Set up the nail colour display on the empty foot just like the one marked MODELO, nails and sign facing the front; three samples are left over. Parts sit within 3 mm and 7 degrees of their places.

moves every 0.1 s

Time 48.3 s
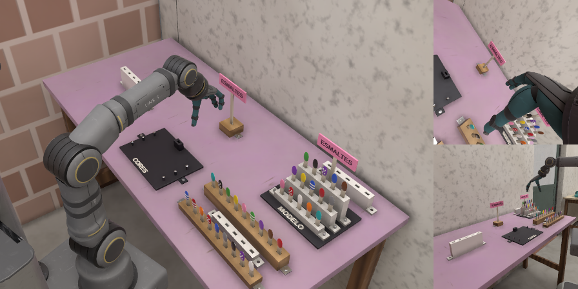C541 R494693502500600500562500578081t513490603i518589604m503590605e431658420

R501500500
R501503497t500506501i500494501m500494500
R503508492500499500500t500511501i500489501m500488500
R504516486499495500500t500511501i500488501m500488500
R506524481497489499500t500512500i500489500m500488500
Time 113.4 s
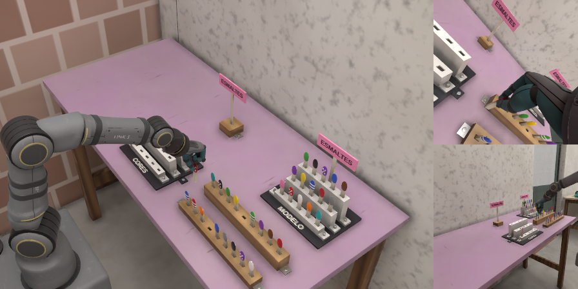C541 R484732496502600501582498558000t512532605i515544606m505537555e404659434

R458492558502502499500
R455493556502502499500
R451494554502502499500
R448496551501502499500
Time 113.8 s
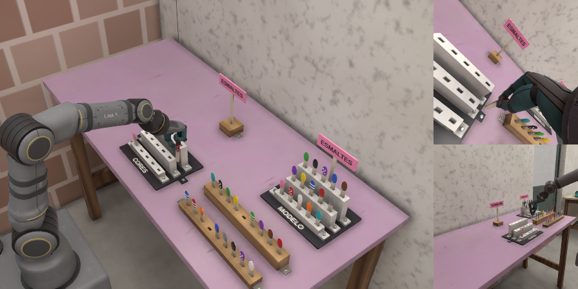C541 R470730515503600502583496556000t512532605i515544606m505537555e404659437

R445499547501502499500
R444503543501502499500e507503512
R443511537
R446518530t503508497
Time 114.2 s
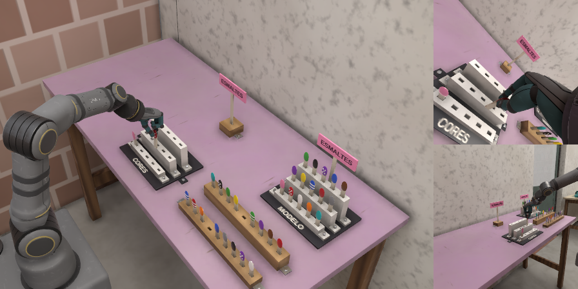C541 R452731529505600503584495554000t512532605i515544606m505537555e405660441

R459522520
R474523511
R489517504
hold
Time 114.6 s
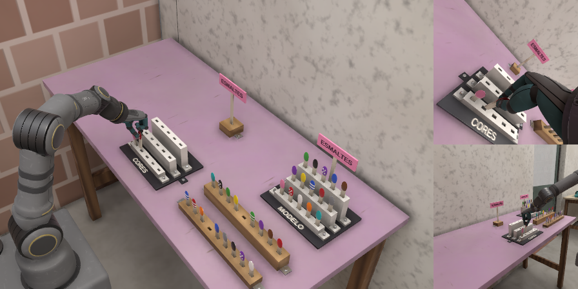C541 R441738535505600503584494554000t513531605i515544606m505537555e407661445

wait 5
R501499499
hold
hold
hold
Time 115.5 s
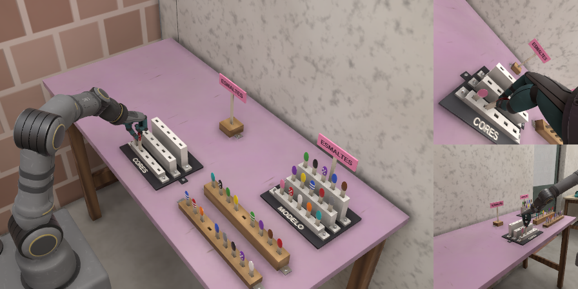C541 R441738535505600503584494554000t513531604i515544606m505537555e407661445

R501500500499502498500
R500500501498505493500
R499500502497507492500
R499501502498505493500
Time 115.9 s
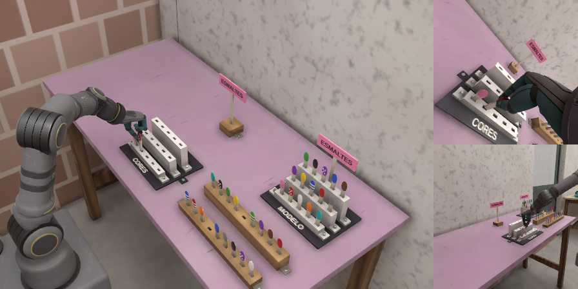C541 R441738535511599501586490550000t513531604i515544606m505537555e408662447

R500503500
R501505499
R501506499
R500507500
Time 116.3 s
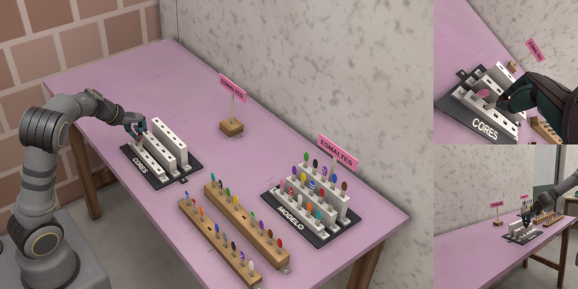C541 R441740535513599500586489549000t513531604i515544606m505537555e408662449

R500507500
R500508500
R501508499
R501507499
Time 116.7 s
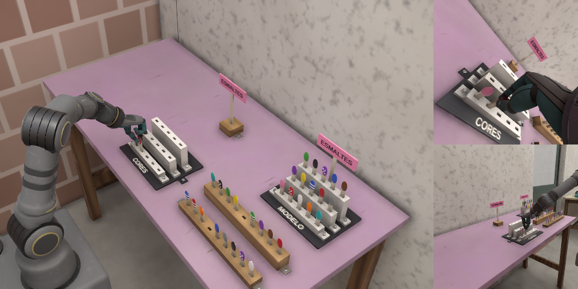C541 R441742535513599500586489549000t513531604i515544606m505537555e409663450

R501505499
hold
hold
hold
R501499499t502507498i500493498
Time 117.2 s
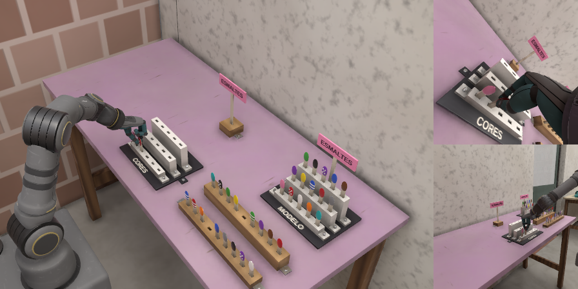C541 R441743535513599500586489549000t513531604i515544606m505537555e410663450

R501498499t501503499i500497499
Rt500499500i500501500
Rt500499500
Rt500499500i500503501
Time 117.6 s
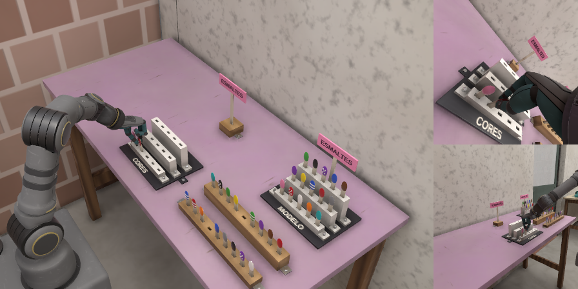C541 R441743535513599500586489549000t513529605i515543606m505537555e409663450

R501498500t501499500i500504501
R501491500t501497499i500507500
R502483499t500494499i499510499m500499504
R508475494t499496500i498508499m500500505
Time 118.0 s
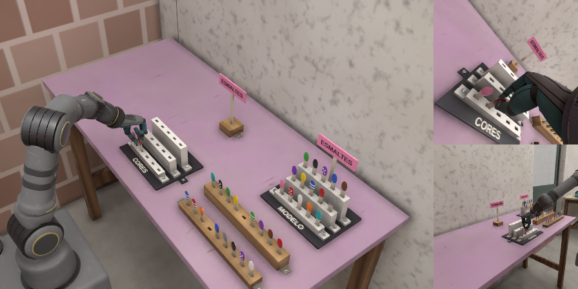C541 R441741535513599500586489549004t514526604i515549606m505537555e409663449

R517472486t499499500m500501504
R531477473m500501503
R542484461m500500502
R550492452500499501500
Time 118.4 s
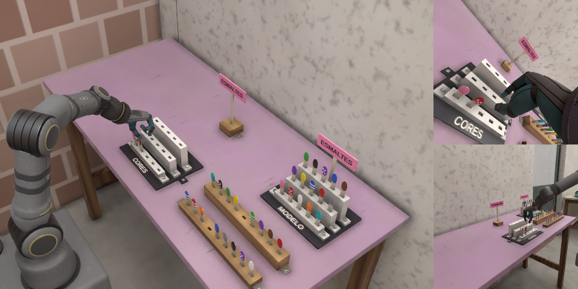C541 R448734528513599500586489549009t513525604i513554605m505537560e404660442

R552497447i500499500m500500501
R552500445500499502500m500500501
R551501444500499502500
R550502443500498502500
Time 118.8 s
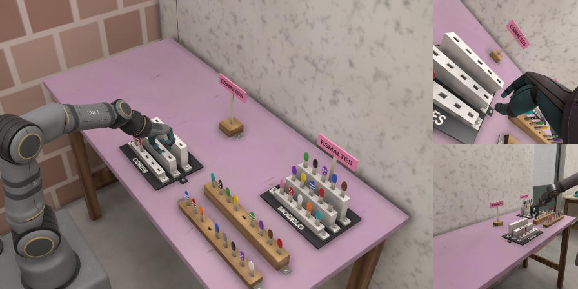C541 R465733511511599500586490550008t513525604i513554605m505537561e398658436

R549502442500498502500m500499501
R548502441499498502500
R547502441499498503500
R546503441499497503500
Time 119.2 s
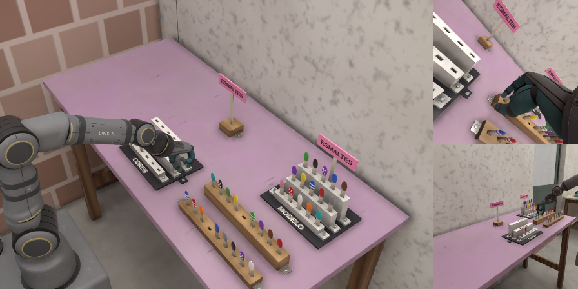C541 R480734492508600500585493552008t513525604i513553605m505536562e398658433

R546503440
R545504439500497502500
R544503438500498502500
R542504438500497502500
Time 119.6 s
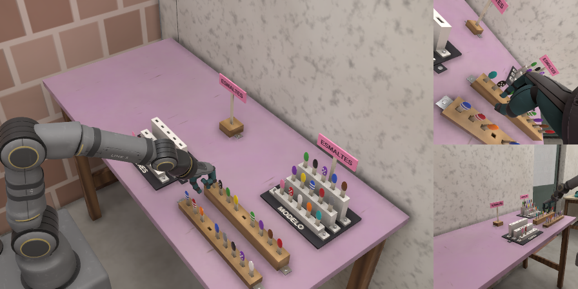C541 R494735473505600500584496554008t513525604i513553605m505536562e404659432

R541503437500498502500
R540503437499497502500
R539503436499498502500
R538503435499498502500e536512485
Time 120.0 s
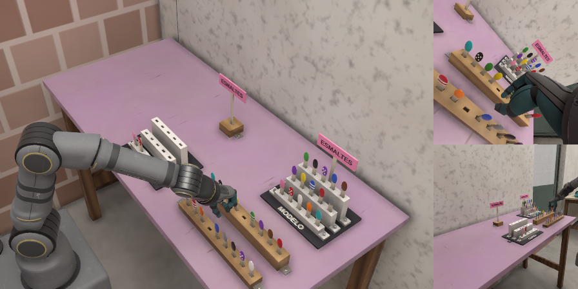C541 R507736452502600500582498557008t513525604i513553605m505536562e414661430

R536503435500498502500
R534503434
R531504437
R524504448
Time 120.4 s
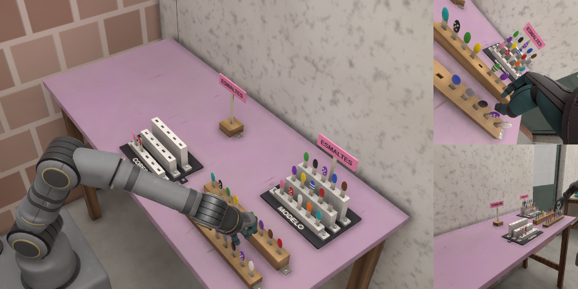C541 R518737431500600500581500558008t513525604i513553605m505536562e425666424

R517504461
R509503477
hold
hold
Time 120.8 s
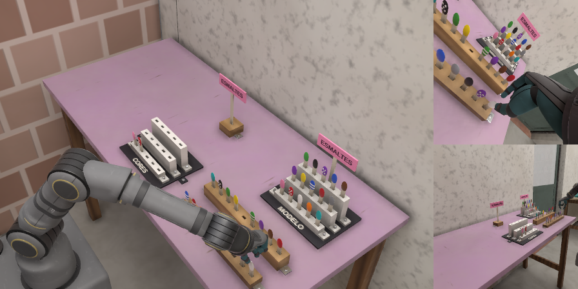C541 R523738421500600500581500558008t513525604i513553605m505536562e430669421

hold
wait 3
R500500502
hold
hold
